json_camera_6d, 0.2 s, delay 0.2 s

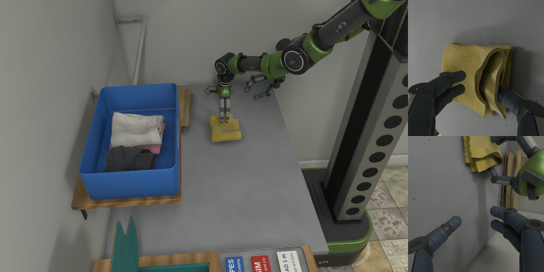R 216 -195 1533, -74 52 43, -67 -52 -53, 43, tips 0 -31 146, 12 30 147, -12 30 147. L 83 -75 1478, -2 99 15, -5 -15 99, 33, tips 0 27 145, 12 -23 146, -12 -24 146. Base. Camera 1001, -3 -73 -68
{"right": {"position": [0.216, -0.195, 1.533], "rotation": [0.054, 0.681, -0.730, -0.668, -0.519, -0.533], "gripper": 0.043, "thumb": [0.000, -0.031, 0.146], "index": [0.012, 0.030, 0.147], "middle": [-0.012, 0.030, 0.147]}, "left": {"position": [0.083, -0.075, 1.478], "rotation": [-0.999, -0.014, -0.048, -0.046, -0.153, 0.987], "gripper": 0.033, "thumb": [0.000, 0.027, 0.145], "index": [0.012, -0.023, 0.146], "middle": [-0.012, -0.024, 0.146]}, "base": [0.000, 0.000, 0.000]}

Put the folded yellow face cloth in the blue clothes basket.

{"right": {"position": [0.216, -0.195, 1.533], "rotation": [0.054, 0.682, -0.729, -0.667, -0.519, -0.534], "gripper": 0.044, "thumb": [0.000, -0.030, 0.146], "index": [0.012, 0.030, 0.147], "middle": [-0.012, 0.030, 0.147]}, "left": {"position": [0.082, -0.100, 1.458], "rotation": [-0.998, -0.025, -0.054, -0.040, -0.374, 0.927], "gripper": 0.041, "thumb": [0.000, 0.030, 0.145], "index": [0.012, -0.029, 0.146], "middle": [-0.012, -0.029, 0.146]}, "base": [0.000, 0.000, 0.000]}
